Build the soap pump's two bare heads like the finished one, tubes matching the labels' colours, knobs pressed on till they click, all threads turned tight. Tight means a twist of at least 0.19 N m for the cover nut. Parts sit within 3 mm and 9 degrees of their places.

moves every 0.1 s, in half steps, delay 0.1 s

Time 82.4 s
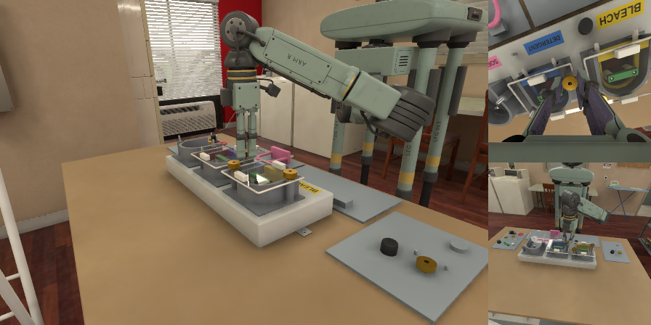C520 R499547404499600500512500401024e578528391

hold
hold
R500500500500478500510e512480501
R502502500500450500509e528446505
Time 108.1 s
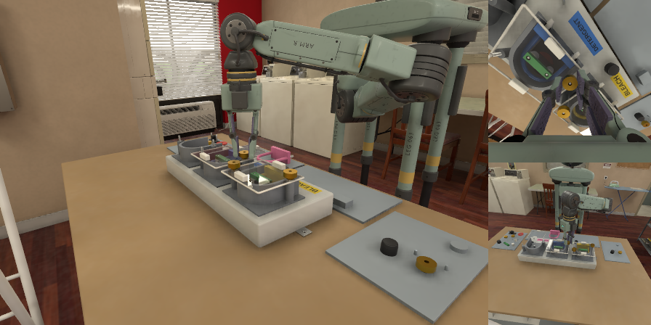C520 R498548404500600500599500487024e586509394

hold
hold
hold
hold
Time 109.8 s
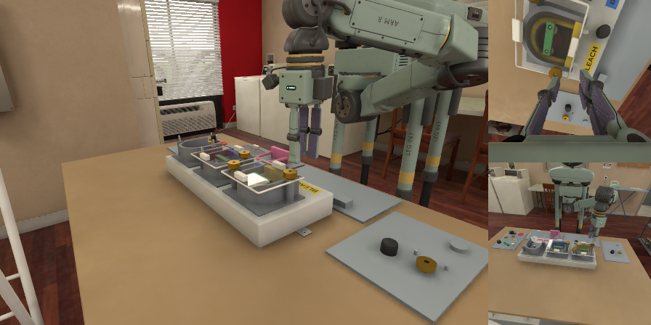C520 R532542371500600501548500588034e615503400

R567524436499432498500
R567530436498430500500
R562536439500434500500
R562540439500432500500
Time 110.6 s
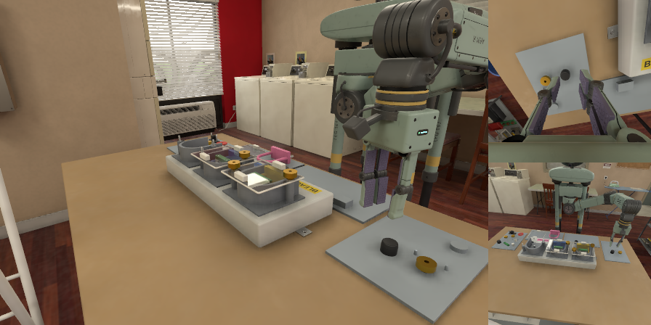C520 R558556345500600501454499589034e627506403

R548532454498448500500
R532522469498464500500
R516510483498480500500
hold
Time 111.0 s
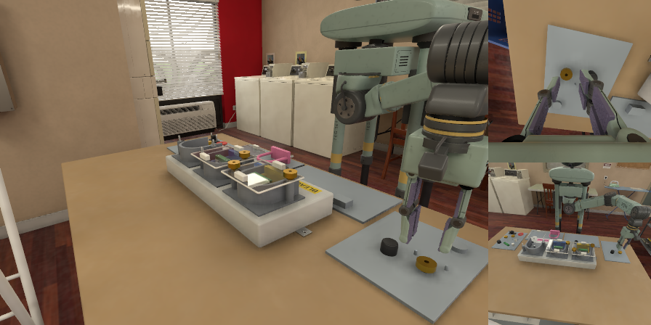C520 R567563336500600501426499567034e628508403

hold
R500500500
R500504500
R500522500
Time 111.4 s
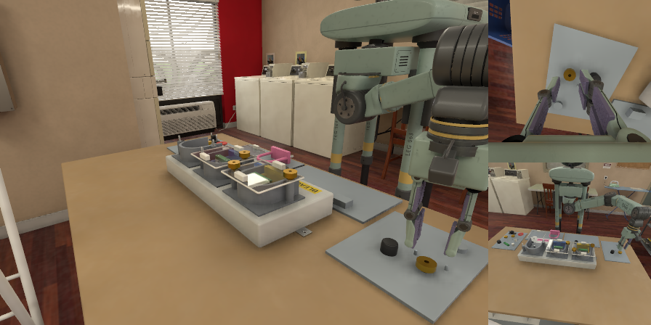C520 R568563336500600500426500567034e628508403

R500542500
R500544500
R500536500
R500520500
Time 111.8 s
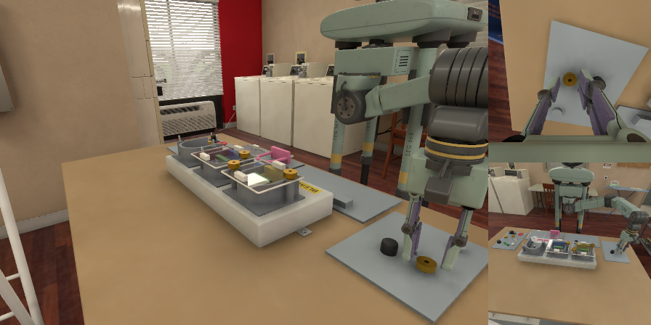C520 R567571336500600500426500567034e629512402

hold
hold
R500500502500500500483
hold
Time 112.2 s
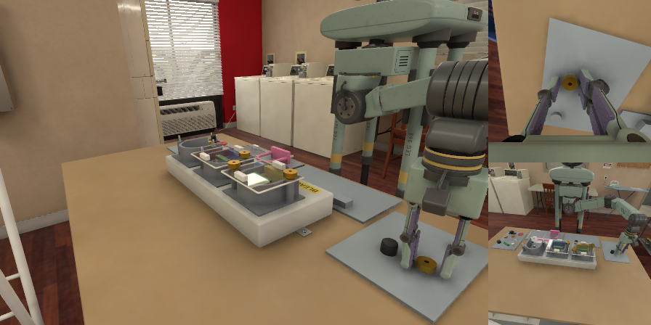C520 R567572336500600500426500567030e629512402

hold
hold
hold
hold
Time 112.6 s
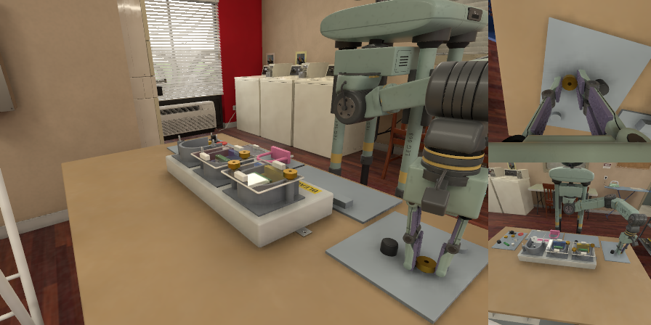C520 R567572336500600500426500567025e629512402

hold
R500500500500500500490
hold
hold
hold
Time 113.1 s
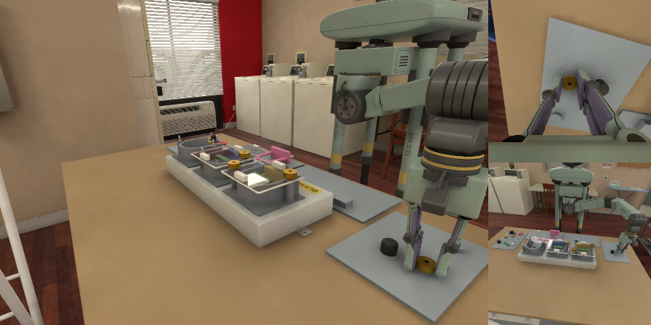C520 R567572336500600500426500567024e629512402

hold
R500474500500496500500
R495450505500490500500
R474436522500480500500
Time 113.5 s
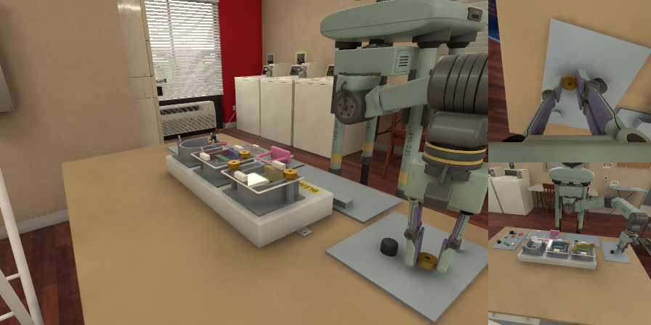C520 R567567337500600500423500564024e629510403

R451438539500470500500
R438444553500464500500e481472502
R432450557500462500500e480484497
R430454559500462500500e474478498
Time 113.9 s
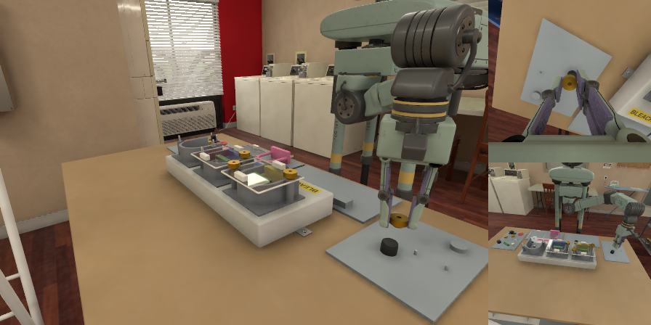C520 R553554349500600499408500540024e625503403

R430456559502464500500e468482494
R430454559502464500500e467490492
R432458557502462500500e464482495
R427462560500462500500e459486492
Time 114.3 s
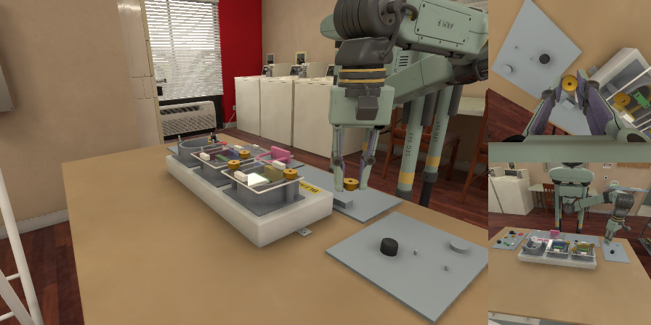C520 R540545360500600500401500516024e618499402

R427470562500464500500e456494487
R425480564502462500500e452488492
R425486564502462500500e449494489
R422492565500462500500e446504487
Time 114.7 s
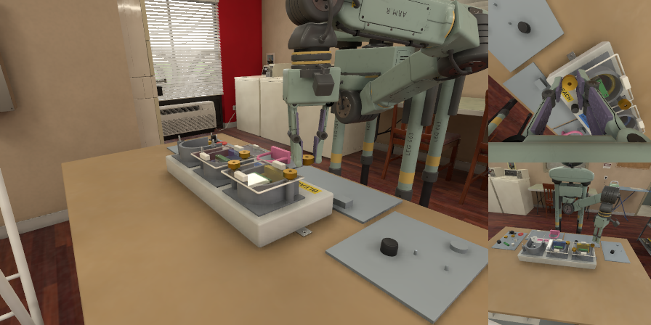C520 R521540376500600500401500484024e608497400

R423496563500464500500e444494492
R425498564500464500500e440498493
R422496565500462502500e436506492
R422496565500462502500e435498498
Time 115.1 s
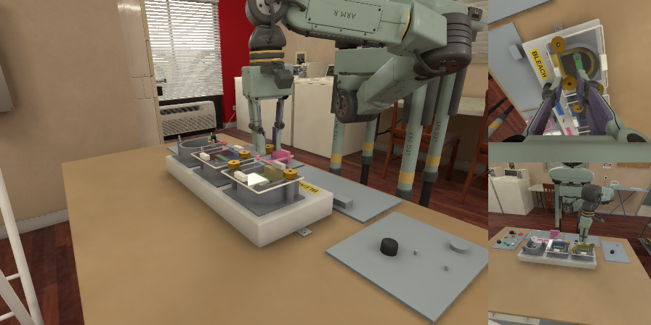C520 R507539388501600499408500461024e594497399

R422496565502464500500e428500501
R422496565502464500500e426508500
R422496565500462502500e426500508
R424496566500462502500
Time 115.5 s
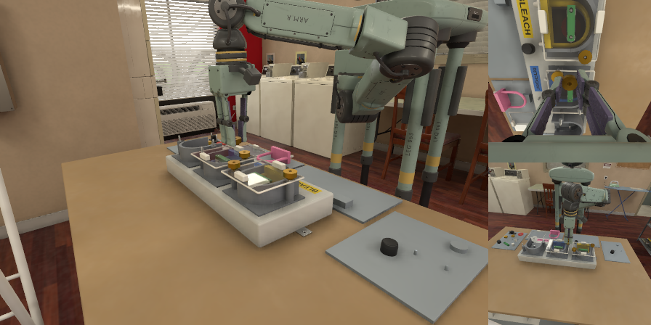C520 R490538403501600500423500437024e577497400

R426496564500464500500
R427500560500466500500
R433504554500468502500
R456512537500478502500
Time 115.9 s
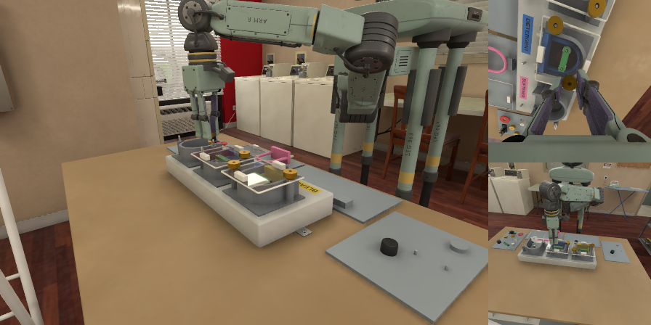C520 R474538416501600500442501419024e562494406

R479520519500488502500
R494522507
R500518502
R500510498
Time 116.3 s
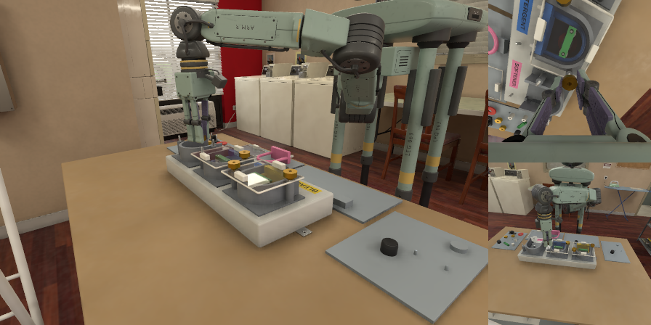C520 R471543419500600500446500416024e560495406

hold
R500500500
hold
R500500500
R500504500
R500508502
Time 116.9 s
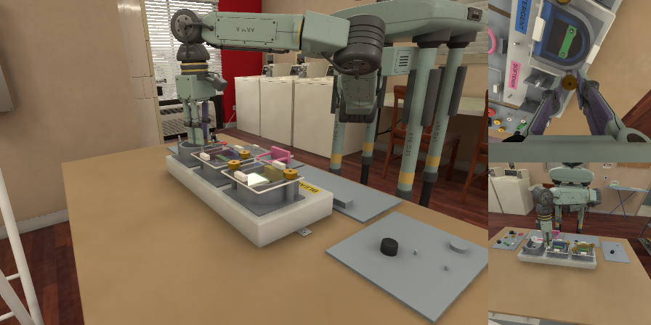C520 R471543419500600500446500416024e560495406

R500508502
R500508500
R500510500
R500510500
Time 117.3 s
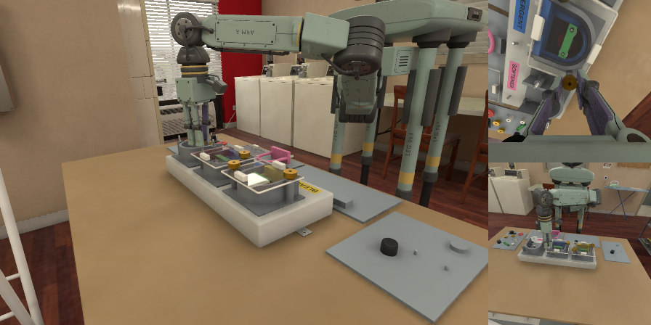C520 R471545419500600500446500416024e560496406

R500510498
R502508499
R500506500
hold
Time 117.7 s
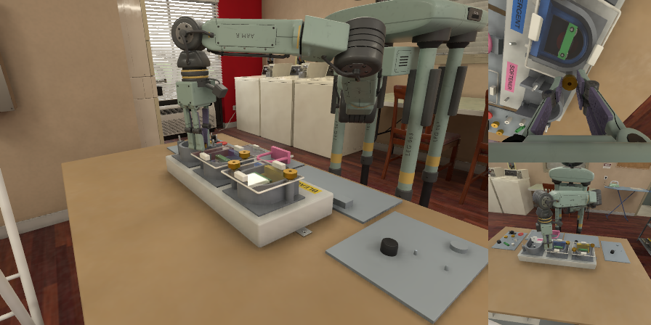C520 R471547419500600500446500416024e560497405

hold
R500500498500502500500
R500500498500522500500
R500502498500546500500
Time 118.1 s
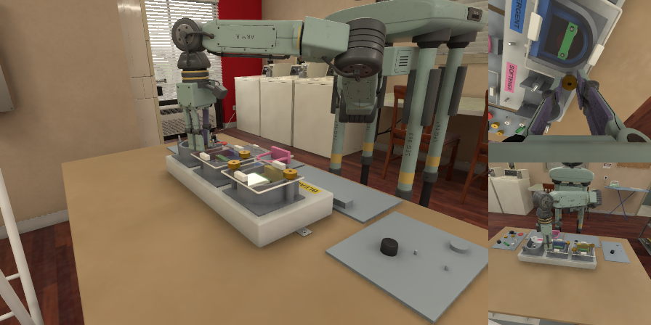C520 R471547419500600500437500422024e560497405

R500504500500568500500
R500504500500586500500
R500502498500594500500
R500502498500596500500
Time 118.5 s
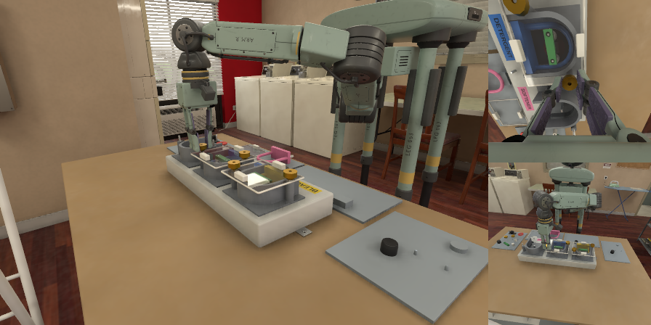C520 R471547419500600500406500467024e559501403

R500502498500594500500
R500502498500594500500
R500504498500594500500
R500502498500596500500
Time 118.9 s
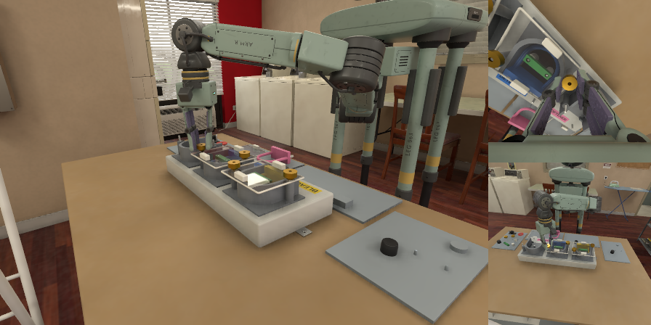C520 R471547419500600500407500536024e558506402

R500502498500594500500
R500502498500594500500
R500502498500596500500
R500502498500596500500
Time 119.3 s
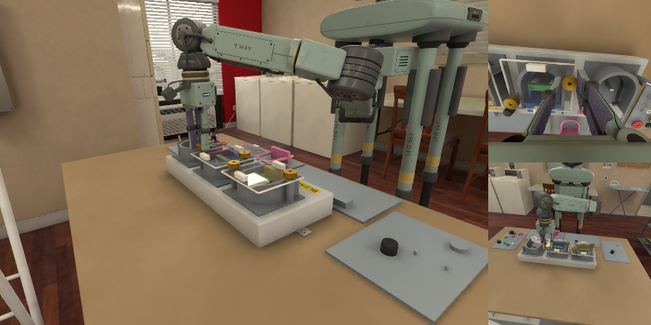C520 R471547419500600500460500592024e557510401

R500502498498594500500
R500502498498596500500
R500502498500594500500
R500502498500596500500
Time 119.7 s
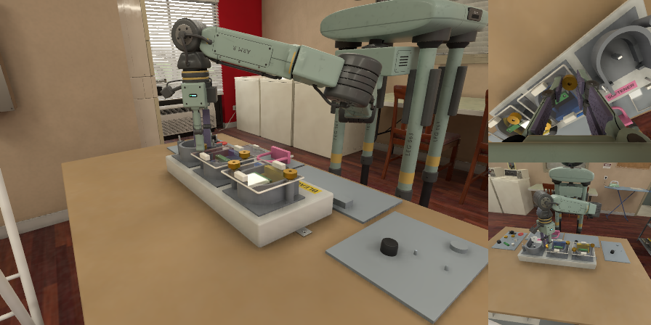C520 R471547419500600500521500598024e556513400

R500502498500596500500
R500502498500594500500
R500502500500592500500
R500502500500594500500
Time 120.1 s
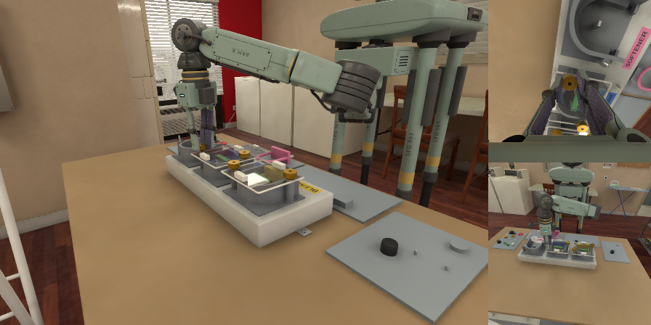C520 R471548419500600500580500559024e554516400

R500502500500594500500
R500502498500594500500
R500502498500594500500
R500502498500592500500
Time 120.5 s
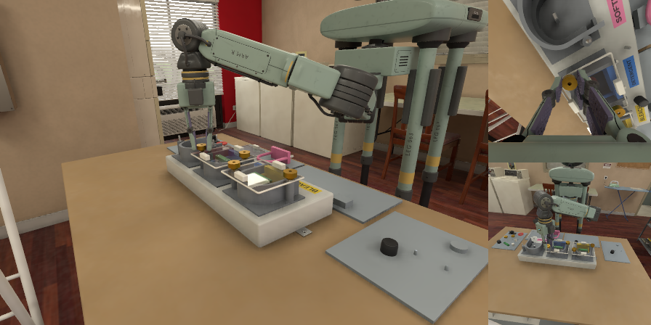C520 R471548419500600500600500492024e554518399

R500502500500592500500
R500502500500594500500
R500502500500594500500
R500502498500594500500
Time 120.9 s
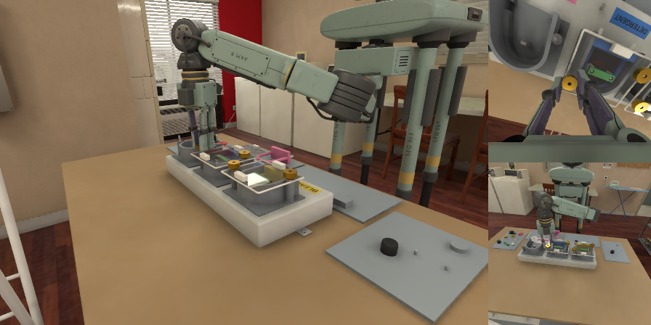C520 R471548419500600500571500430024e553520399

R500502498500594500500
R500502500500590500500
R500502500500576500500
R500502500500556500500
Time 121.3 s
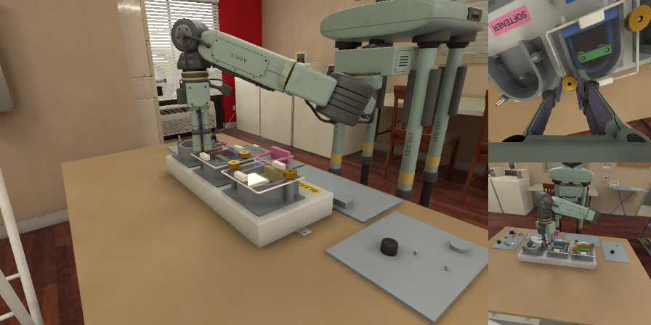C520 R471548419500600500514500401024e552521399

R500502498500530500500
R500502498500510500500
hold
hold
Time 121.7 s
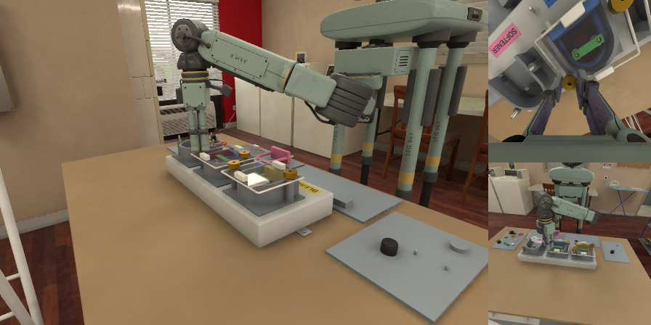C520 R471548419500600500500500400024e552522399

R500500500500476500510e510476500
R500502500500450500509e520448503
R500502500500422500500e531422510
R500498500500402502500e524432512
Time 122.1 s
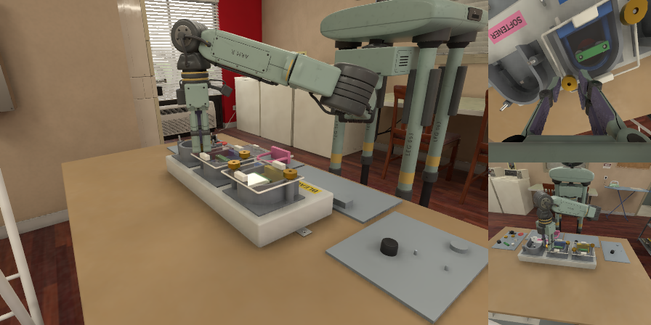C520 R471548419500600500533500405033e556512400

R500496500500390502500
R500498500502392500500
R500500500502394500500e503488503
R500500500500394500500
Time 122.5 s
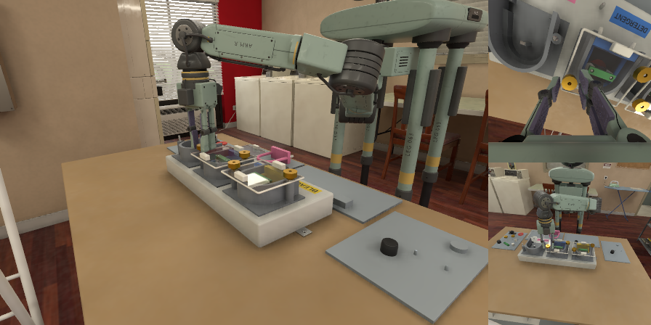C520 R471548419500600500592500460033e558505402

R500500500500392500500
R500498502500390500500
R500498500500392500500
R500498500500392500500e502496500
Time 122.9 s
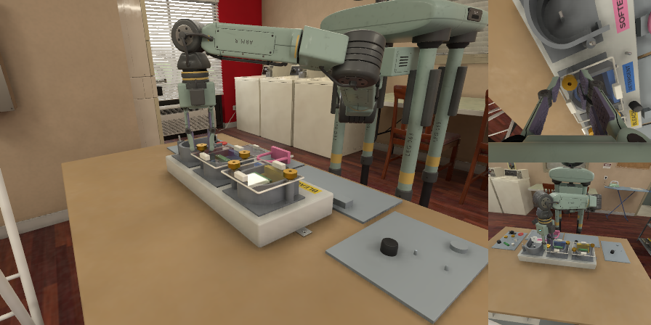C520 R471548419500600500592500539033e559500404

R500500500500392500500
R500502500500390500500e501494502
R500500500500390500500e500504498
R500498500500392500500
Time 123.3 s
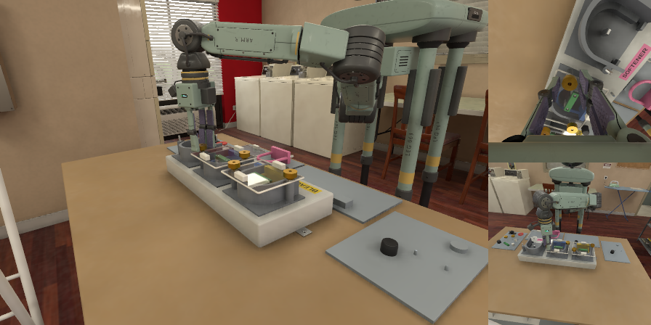C520 R471548419500600500534500594033e559501403

R500500500500392500500e501494502
R500498500498390500500e499506498
R500500500500390500500e499510496
R500500500500392500500e500500500
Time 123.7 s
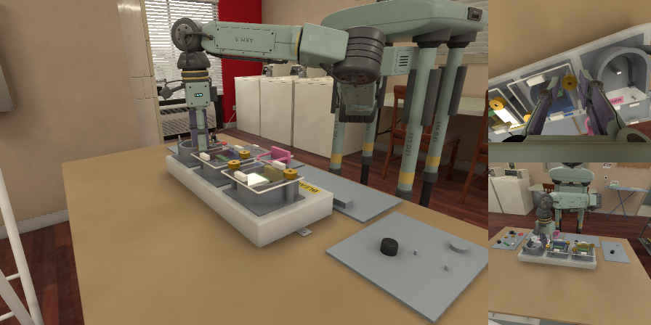C520 R471547419500600500446500584033e559501403

R500500500500392500500e500506498
R500498500500392500500
R500500500500394500500e500498500
R500500500500390500500e500502498
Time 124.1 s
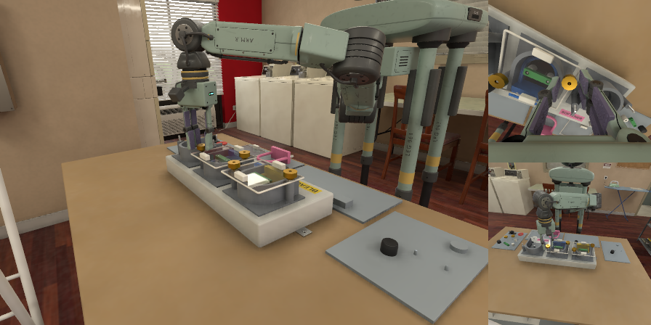C520 R471547419500600500404500527033e559500403

R500500500500392500500
R500500498500390500500e500502500
R500498500500394500500
R500500500500394500500e501490504
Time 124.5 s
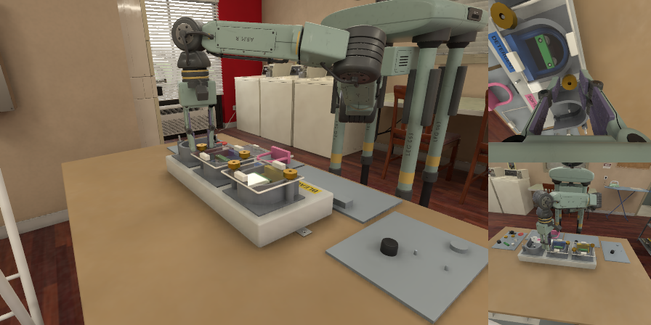C520 R471547419500600500420500440033e559500404

R500498500500412500500
R500500500500444500484
R500502500500490500500
R500500500500536500500
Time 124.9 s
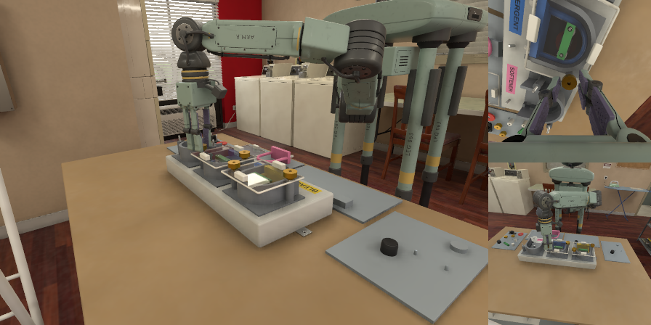C520 R471547419500600500438500422026e560498405

R500500500500576500500
R500500500500600500500
R500500500500608500500
R500500500500610500490
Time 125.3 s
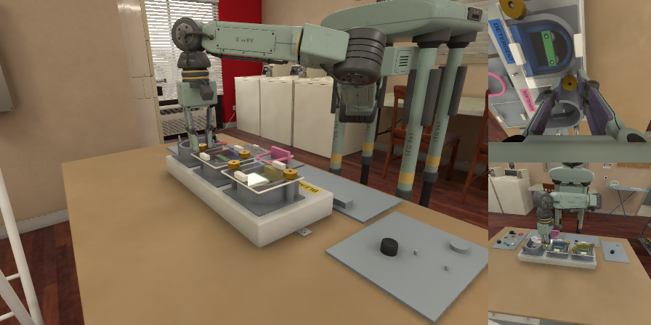C520 R471547419500600500404500474024e559502403

R500500502500610500500
R500500502500610500500
R500500502500610500500
R500500500500612500500e489530493
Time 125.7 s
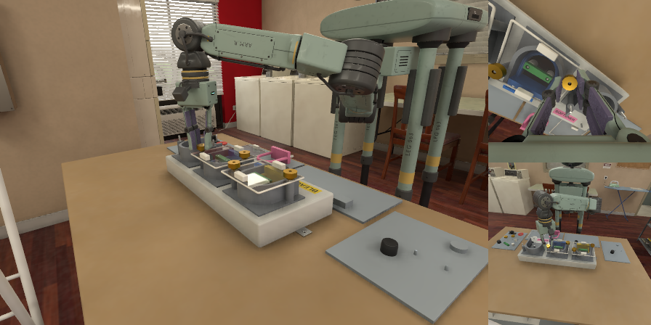C520 R471547419500600500421500561024e557507401

R500500500500612500500
R500500500500612498500e496508499
R500500500500612500500e502492500
R502500500500612500500
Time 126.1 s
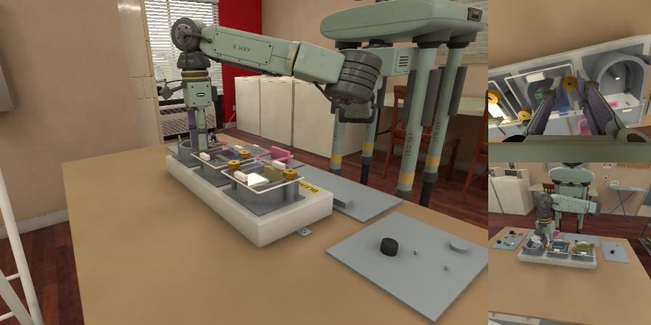C520 R471547419500600500482500598024e556510401

R500500500500612500500
R500500500500610500500e501494502
R500500500500610500500
R500500500500610500500
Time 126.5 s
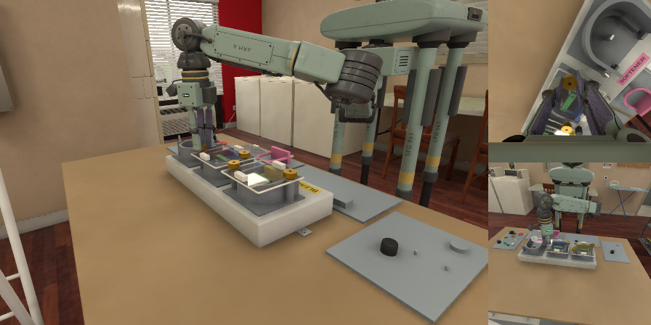C520 R471547419500600500561500579024e556510401

R500500500500610500500e502494500
R500500498500610500500
R500500498498612500500
R500500498500612500500e502498500
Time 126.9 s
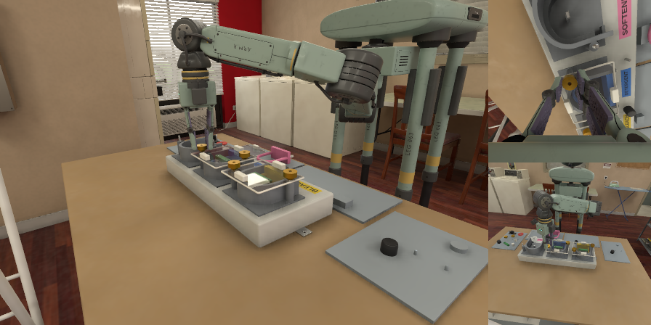C520 R471547419500600500600500508024e556511400

R500500498500612500500e503488503
R500500498500612500500
R500500498500610500500e499508498
R498500500500610502500e504492501
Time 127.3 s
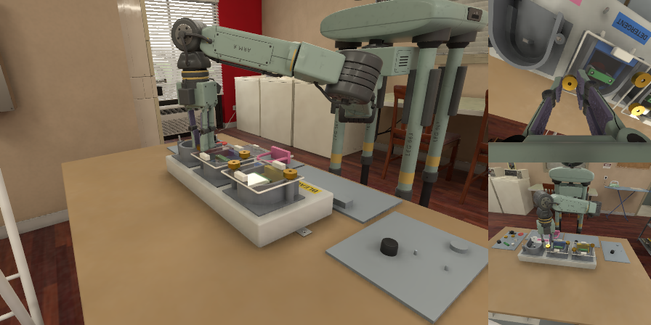C520 R471547419500600501573500432024e556511400

R498500500500612502500
R498500500500608500500
R498500500500590500500
R498500500500562502500
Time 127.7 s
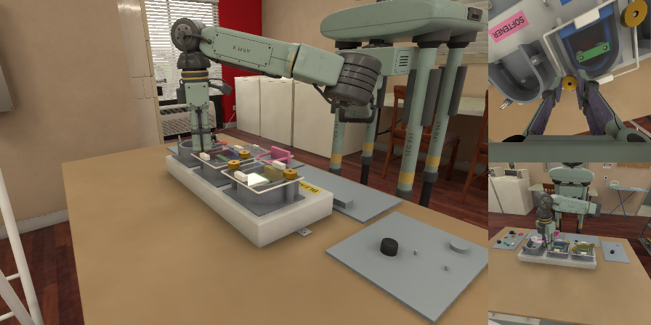C520 R471547419501600500506500400024e556512400

R498500500500534502500
hold
hold
R498500500500476502510
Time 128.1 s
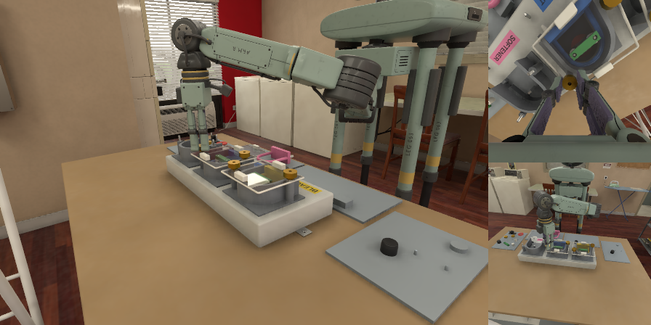C520 R471547419500600500490500400024e555513400

R498500500500450502509
R500500500500420500500
R502500500500400500500
R502500500500390500500
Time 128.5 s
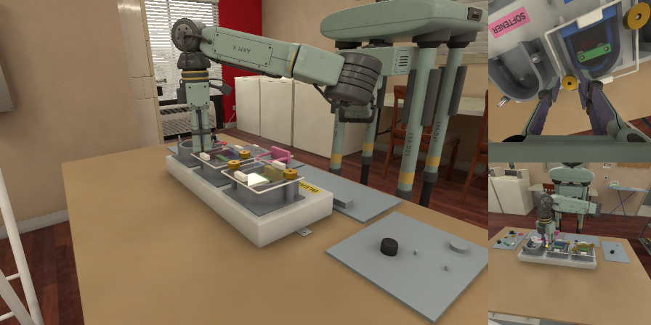C520 R471547419500600500544500410033e556510400

R500500500500390500500
R500500502500388500500e508470508
R500500500500388500500
R500498500500390502500
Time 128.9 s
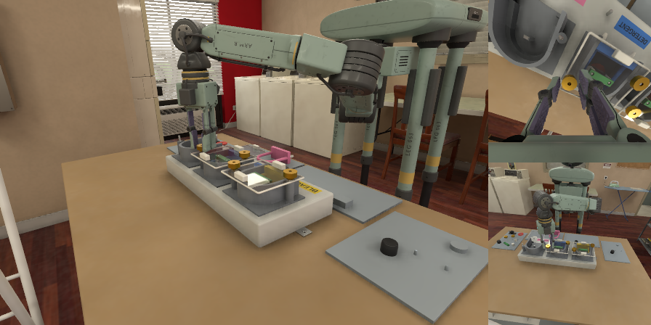C520 R471548419500600500596500473033e558504402

R500500500500390502500
R500500500500390500500
R500500500502390500500e500500500
R500500500502390500500
